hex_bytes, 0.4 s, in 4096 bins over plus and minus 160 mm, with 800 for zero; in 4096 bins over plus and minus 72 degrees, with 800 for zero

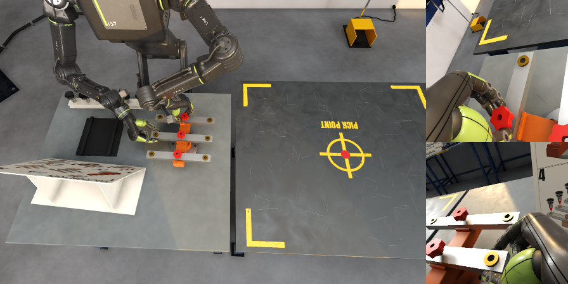R -256 884 479, 84 54 -6, -7 1 -100, 13, tips 16 26 124, 17 65 125, 6 45 63, -10 43 56, -22 42 51. L -143 859 557, 0 100 0, -79 0 -61, 24, tips 16 -27 124, 24 -68 126, 5 -65 125, -10 -42 56, -22 -42 51. Base. Camera 965, -2 89 45, 100 3 0

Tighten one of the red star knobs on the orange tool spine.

800800800800800800FF480080080080080080080080080080080080080080080080180A8008047FC7D0B2780090884881A73A8287F576683380A8097FC800800800800800800
